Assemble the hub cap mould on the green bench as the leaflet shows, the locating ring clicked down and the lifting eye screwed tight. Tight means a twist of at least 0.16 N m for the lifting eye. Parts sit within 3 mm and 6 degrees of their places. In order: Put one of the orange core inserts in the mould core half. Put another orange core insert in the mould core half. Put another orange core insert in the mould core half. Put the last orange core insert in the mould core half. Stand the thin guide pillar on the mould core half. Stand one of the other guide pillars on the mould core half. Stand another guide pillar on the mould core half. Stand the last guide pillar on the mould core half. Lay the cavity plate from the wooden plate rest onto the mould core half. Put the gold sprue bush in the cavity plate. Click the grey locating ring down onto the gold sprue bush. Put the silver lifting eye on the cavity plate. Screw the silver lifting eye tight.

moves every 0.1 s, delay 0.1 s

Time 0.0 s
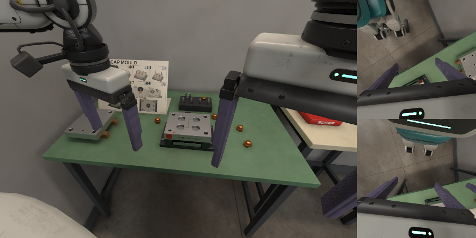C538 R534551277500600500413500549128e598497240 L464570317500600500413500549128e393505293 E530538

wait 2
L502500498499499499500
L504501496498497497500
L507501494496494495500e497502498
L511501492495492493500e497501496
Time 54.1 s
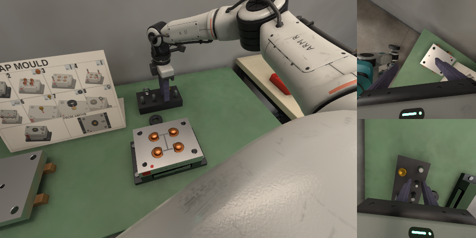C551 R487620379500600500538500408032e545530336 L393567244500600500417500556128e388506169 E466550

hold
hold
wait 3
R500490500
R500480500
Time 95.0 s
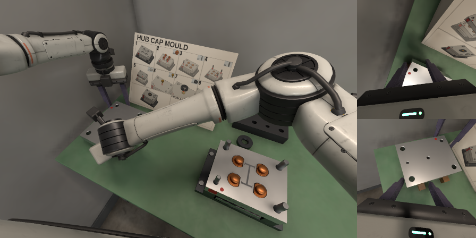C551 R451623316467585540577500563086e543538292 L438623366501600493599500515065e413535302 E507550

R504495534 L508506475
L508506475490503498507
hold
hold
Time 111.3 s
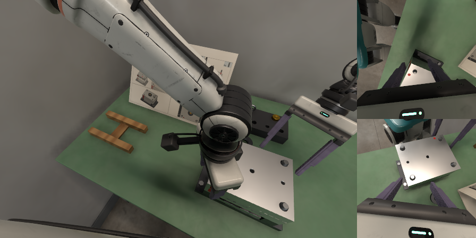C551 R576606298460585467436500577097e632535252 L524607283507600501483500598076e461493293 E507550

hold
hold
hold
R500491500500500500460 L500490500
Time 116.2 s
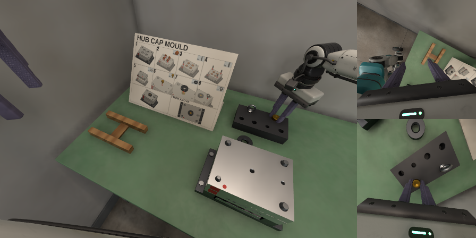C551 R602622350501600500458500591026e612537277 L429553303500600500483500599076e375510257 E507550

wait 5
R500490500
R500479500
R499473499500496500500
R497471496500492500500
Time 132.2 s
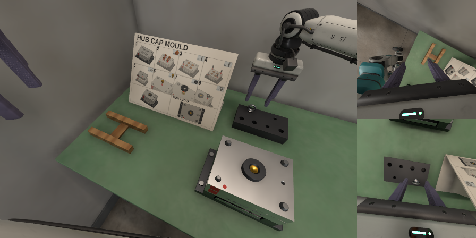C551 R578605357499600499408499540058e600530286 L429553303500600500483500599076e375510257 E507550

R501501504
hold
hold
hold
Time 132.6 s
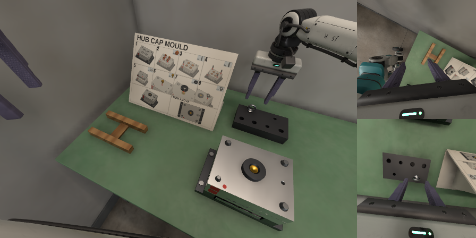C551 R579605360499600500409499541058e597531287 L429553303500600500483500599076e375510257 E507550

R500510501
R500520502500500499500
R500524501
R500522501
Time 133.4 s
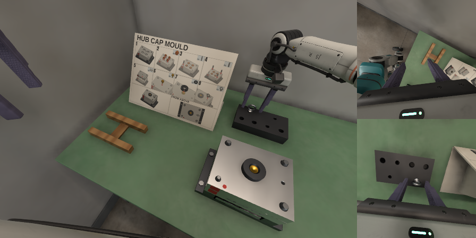C551 R579618360500600500409500541058e595538288 L429553303500600500483500599076e375510257 E507550

R500500500
hold
R499500500500500500460
R499500500500500500460
R500500500500500500460
hold
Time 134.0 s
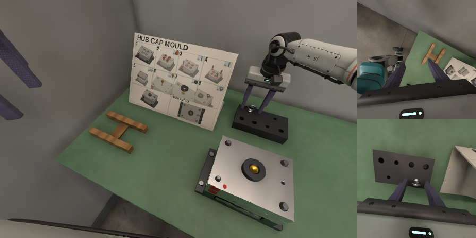C551 R579619361500600500409500541058e595538288 L429553303500600500483500599076e375510257 E507550

R500500500500500500460
R500500500500500500490
R500500500500500500490
R500500500500500500490
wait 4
R500489500
R500477498
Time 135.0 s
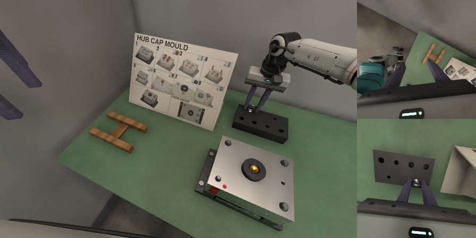C551 R579619361500600500409500541033e595538288 L429553303500600500483500599076e375510257 E507550

R498468487
R497466474
R496470462
R495476453e536481472
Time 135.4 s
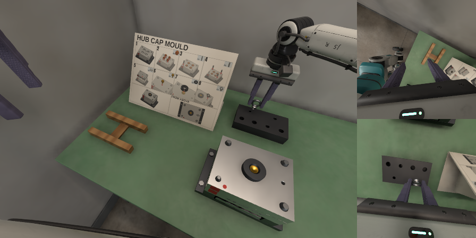C551 R579607355501600501409500541033e603531284 L429553303500600500483500599076e375510257 E507550

R494482448e533482470
R494486446
R494489445
R493489446
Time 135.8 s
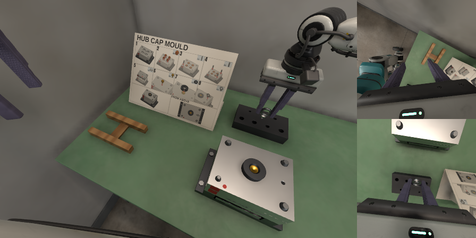C551 R576598333501600502409500541033e618523271 L429553303500600500483500599076e375510257 E507550

R493489446
R494490445
R494490445
R494490446e514495472
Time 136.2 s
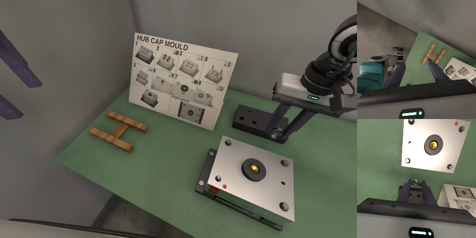C551 R573593309501600501409500541033e628522257 L429553303500600500483500599076e375510257 E507550

R494492447e511496474
R494496450
R495504462
R497509477499500500500
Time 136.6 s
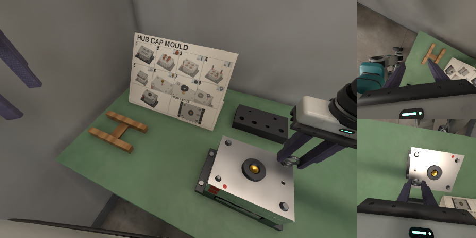C551 R571590289501600501409500541033e634522245 L429553303500600500483500599076e375510257 E507550

R499507490
R500503497
hold
hold
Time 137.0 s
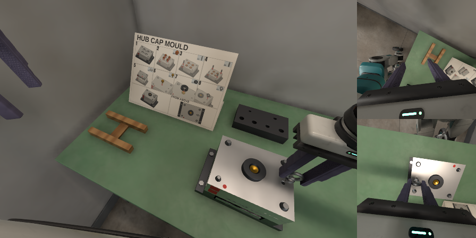C551 R570593280501600500409500541033e635523243 L429553303500600500483500599076e375510257 E507550

hold
R500504499
R500508498
R500509499
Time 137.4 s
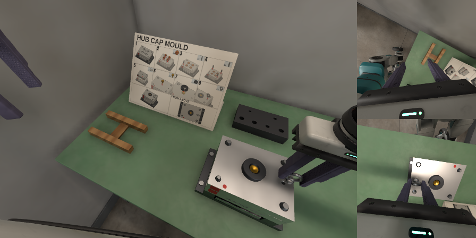C551 R570594280501600500409500541033e635523243 L429553303500600500483500599076e375510257 E507550

R499508500
R499507500
R500507499
hold
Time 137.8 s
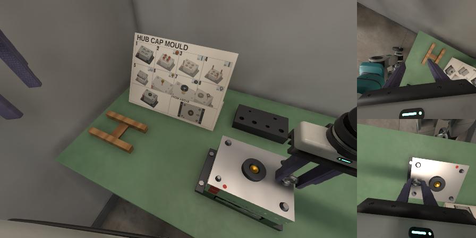C551 R570597280501600501409500541033e636525243 L429553303500600500483500599076e375510257 E507550

hold
R501501498499522500500
R501501498499544500500
R501501498499551500500e499497501
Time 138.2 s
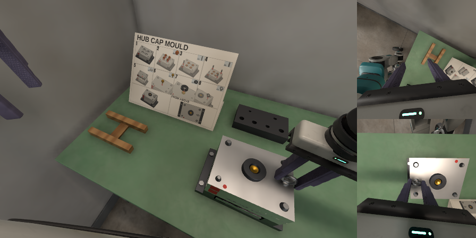C551 R570598280501600501421500561033e636525243 L429553303500600500483500599076e375510257 E507550

R500501498500552500500
R500501499500553500500
R500501499500552500500
R500501499500552501500e500498498
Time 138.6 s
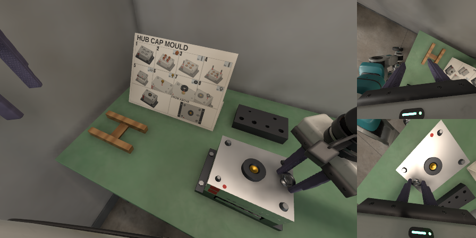C551 R570598280501600500487500599033e635525244 L429553303500600500483500599076e374510257 E507550

R499501499500553501500
R499501500501553500500
R499501500501552500500
R499501501501552500500e500498500
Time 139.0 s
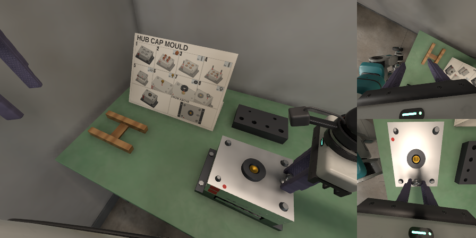C551 R570598279501600500562500578033e635525244 L429553303500600500483500599076e374510257 E507550

R499501501501552500500
R500501501501552500500
R500501501501552500500e498496500
R500501502501552499500
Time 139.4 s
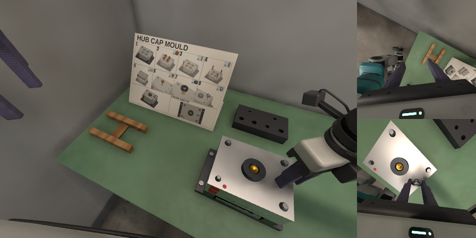C551 R570598279500600499599500510033e635524243 L429553303500600500483500599076e375510257 E507550

R500501502501552499500
R501501502501552499500
R501501502501553499500
R501501502501553499500e500497501
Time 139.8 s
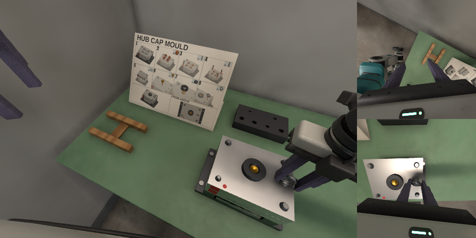C551 R570598279500600500577500437033e635523243 L429552303500600500483500599076e375510257 E507550

R502501502501548499500
R502501502500530499500
R502501501500511500500
hold
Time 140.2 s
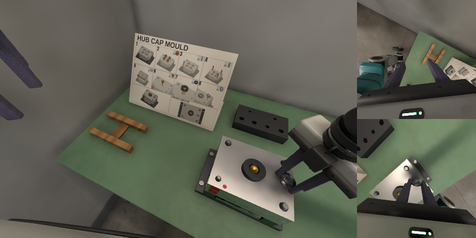C551 R570599279500600500531499405033e635523244 L429553303500600500483500599076e375510257 E507550

hold
R500500500500500500500
hold
hold
hold
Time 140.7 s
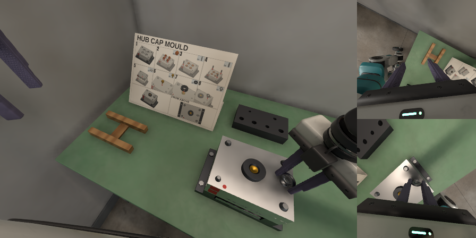C551 R570598279500600500530500405033e635523244 L429553303500600500483500599076e375510257 E507550

R501500500500500500515
hold
hold
hold
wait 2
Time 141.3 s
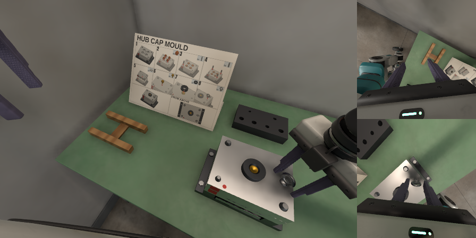C551 R570599279500600500530500405048e635523243 L429553303500600500483500599076e374510257 E507550

R499500500500498500500
R500500501500481499500
R502501501500459499500
R502501501500449500500
R501500500500446500500e501500498
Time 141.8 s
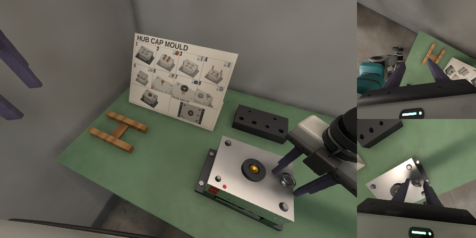C551 R570599280501600500558499419048e635524244 L429553303500600500483500599076e375510257 E507550

R500500500500446500500
R499500500499446500500
R500500500499446500500
R500500500499446500500e500498500
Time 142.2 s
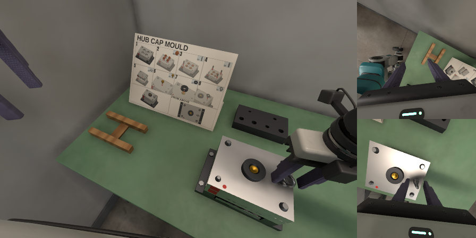C551 R570599280501600500599499487048e635524244 L429553303500600500483500599076e375510257 E507550

R500500500500446501500
R500500500500446501500
R500500499499446500500
R500500500499445500500e499499502
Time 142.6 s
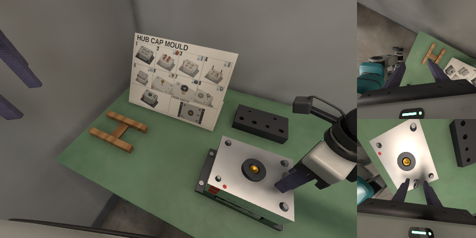C551 R570599280500600500576500565048e636525243 L429553303500600500483500599076e375510257 E507550

R500500500500445500500
R500500500500446500500
R500500500499446500500
R500500501499446500500e500500501
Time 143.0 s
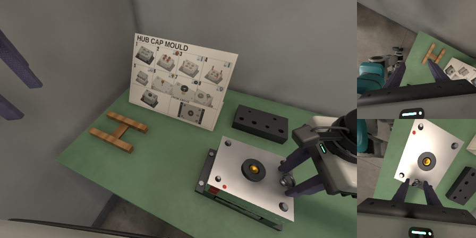C551 R570599279501600500503500600048e635526243 L429553303500600500483500599076e374510257 E507550

R500500500500446500500
R500500500500446500500
R500500499499446500500e500499500
R500500500499446500500
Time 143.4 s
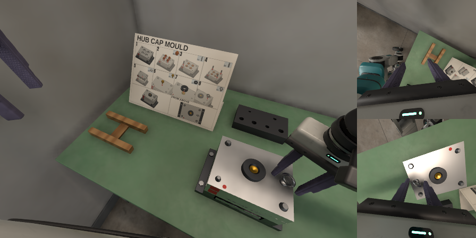C551 R570599280501600500428500570048e636526244 L429553303500600500483500599076e374510257 E507550

R500500500500446500500
R500500500500447500500
R500500499500458500500e499498500
R500500500500473500500
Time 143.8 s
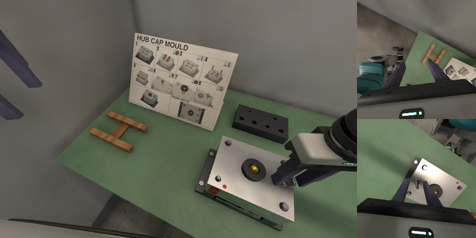C551 R570599279500600500400500505048e636527243 L429553303500600500483500599076e375510257 E507550

R500499500500486500500
hold
hold
R500500500500501499460
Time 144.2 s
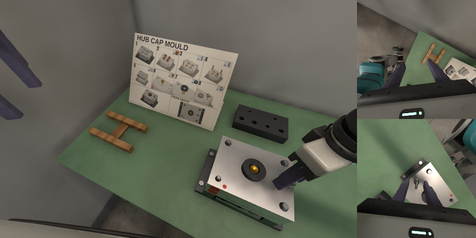C551 R570598279500600500405500469048e636526243 L429553303500600500483500599076e375510257 E507550

R500500500500500499460
R500500500500500500460
R500500500500500500464
hold
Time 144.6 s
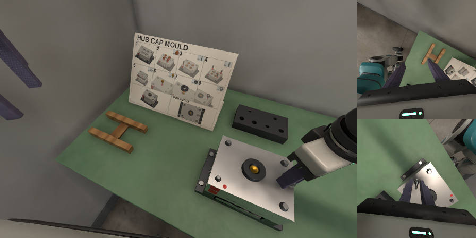C551 R570598279501600500405501469014e635526244 L429553303500600500483500599076e375510257 E507550

hold
hold
hold
R500501500500502500500
R500501500500518500500
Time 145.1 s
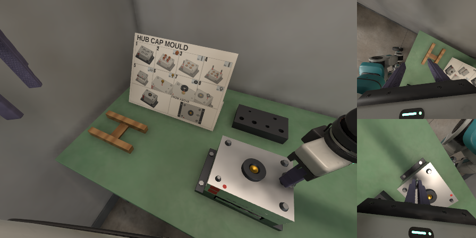C551 R570598279501600500405501469007e635526244 L429553303500600500483500599076e375510257 E507550

R500501500500538500500
R501501500500549500500
R501500500500552500500e500497499
R501500500500552499500
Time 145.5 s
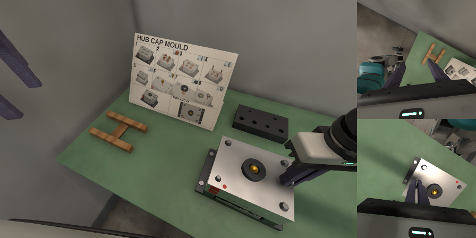C551 R570598279500600500401500517007e636526243 L429553303500600500483500599076e375510257 E507550

R501500500501552499500
R501500500501552499500
R501500500500551499500e501498500
R501500499500551499500
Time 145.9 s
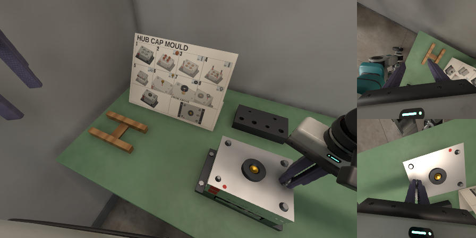C551 R570598279500600500443500582007e636526243 L429553303500600500483500599076e375510257 E507550

R501500499501552499500
R501500499500552499500e500496500
R502500499500552499500
R501500499500552499500
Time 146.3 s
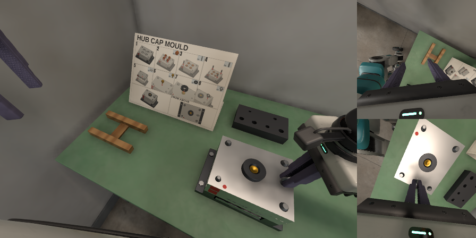C551 R570598279500600500517500598007e635525243 L429553303500600500483500599076e375510257 E507550

R501500499500551499500
R501500499500551499500e500497501
R501500498500552499500
R501500498500552499500
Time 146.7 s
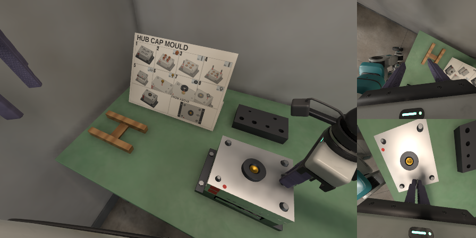C551 R570598280500600500582500557007e635524243 L429553303500600500483500599076e375510257 E507550

R501500498500551499500
R501500498500551499500e500496500
R501500498500552499500
R501500498500552499500
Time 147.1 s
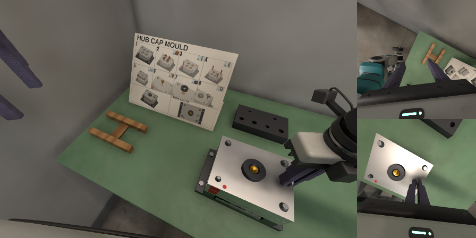C551 R570599280500600500598500483007e635524243 L429553303500600500483500599076e375510257 E507550

R500500498500552499500
R500500498500551499500e500497501
R500500498501550499500
R500500499500534499500
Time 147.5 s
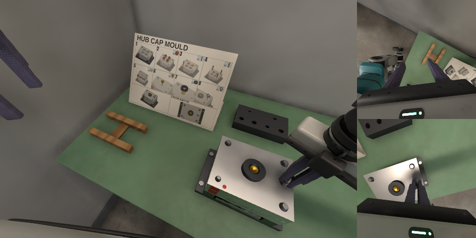C551 R570599280500600500557500418007e635524243 L429553303500600500483500599076e374510257 E507550

R500500499500513499500
hold
hold
R500500499500500500540
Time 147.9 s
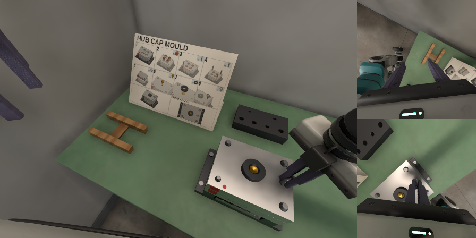C551 R570599280501600500530500404007e635524243 L429553303500600500483500599076e374510257 E507550

R500500499500500500540
R500500499500500499540
R500500499500500500540
R500500499500500500540
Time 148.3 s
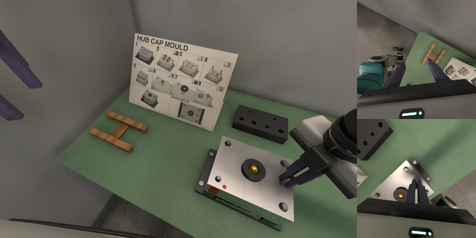C551 R570599279501600500529500404011e635524243 L429553303500600500483500599076e374510257 E507550

R500499500500500499526
hold
R500500500500500500500
R500500500500491500500
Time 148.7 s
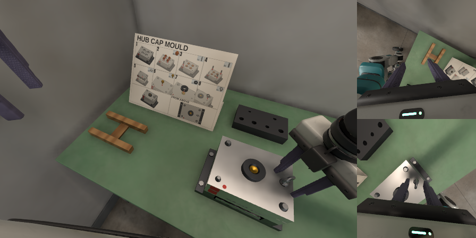C551 R570599279501600500529500404048e635524244 L429553303500600500483500599076e375510257 E507550

R500500500500470500500e500498499
R500500500499453500500
R500500500499447500500
R500500500500446500500
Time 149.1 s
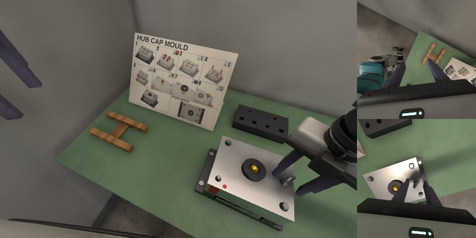C551 R570598279501600500572499431048e635523244 L429553303500600500483500599076e375510257 E507550

R500500500500446501500e500500498
R500500500499446500500
R500500501500446500500
R500500500500445500500
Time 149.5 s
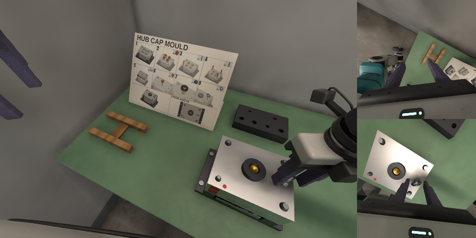C551 R570598279501600500600499507048e635524244 L429553303500600500483500599076e375510257 E507550

R500500500499445500500e501499500
R500500500499446500500
R500500500500446500500
R500500500500446500500
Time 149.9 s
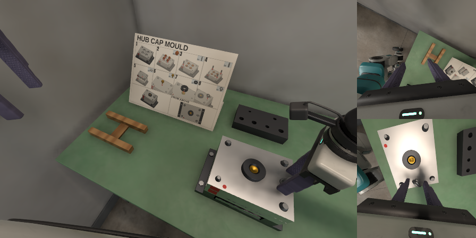C551 R570598279501600500562499579048e635524244 L429553303500600500483500599076e375510257 E507550

R500500500499446500500e500498500
R500500500499446500500
R500500500499446500500
R500500500499446500500
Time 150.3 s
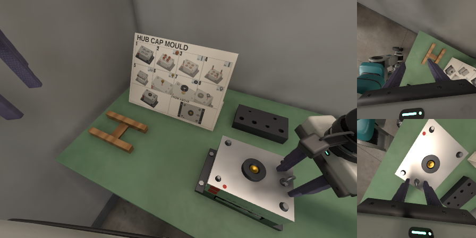C551 R570598279501600500484500599048e635525243 L429553303500600500483500599076e375510257 E507550

R500500500499446500500e500500501
R500500500500446500500
R500500500500446500500
R500500500499446500500e501501500
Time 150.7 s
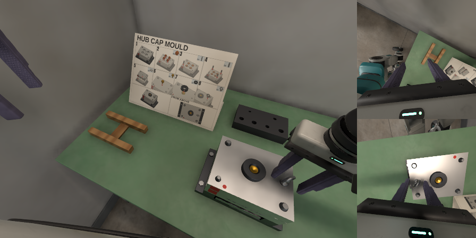C551 R570598279501600500416500555048e635526244 L429553303500600500483500599076e375510257 E507550

R500500500499446500500
R500500500500451500500
R500501500500465500500e500500500
R500501500500480500500
